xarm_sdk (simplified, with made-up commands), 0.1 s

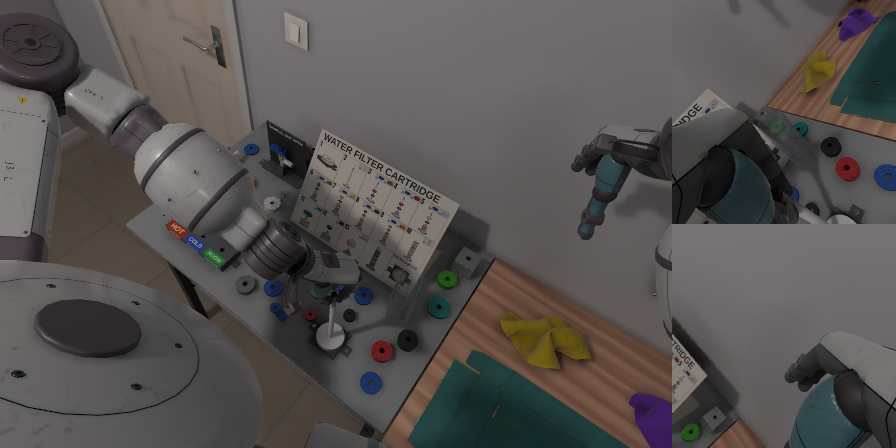R 616 -437 566, 0 0 -100, 100 0 0, 119, tips 21 -14 152, 30 130 154, 6 130 155. L 467 -72 241, 0 3 -100, -64 77 2, 0, tips 22 -45 152, 25 -71 155, 9 -54 89. Base. Camera 69 -169 1063, 57 15 -81, 31 -95 4
right.set_servo_cartesian([616.2, -436.9, 565.6, 179.9, 0.2, 90.0])
right.set_gripper_position(850)
right.move_thumb(21.3, -13.6, 151.9)
right.move_index(30.0, 129.6, 153.6)
right.move_middle(5.7, 130.3, 154.5)
left.set_servo_cartesian([466.5, -72.2, 241.0, 178.7, 0.9, -140.4])
left.set_gripper_position(0)
left.move_thumb(21.6, -44.5, 152.4)
left.move_index(24.9, -71.2, 154.8)
left.move_middle(8.8, -53.9, 88.8)
base.move(0.0, 0.0, 0.0)

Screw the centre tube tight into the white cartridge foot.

right.set_servo_cartesian([616.0, -437.7, 566.2, 179.9, 0.2, 90.0])
left.set_servo_cartesian([466.5, -72.7, 242.0, 179.2, 0.0, -159.7])
left.move_thumb(23.1, -61.0, 146.8)
left.move_index(27.7, -52.0, 147.9)
left.move_middle(8.8, -54.0, 84.6)
base.move(-0.1, -0.1, 0.0)
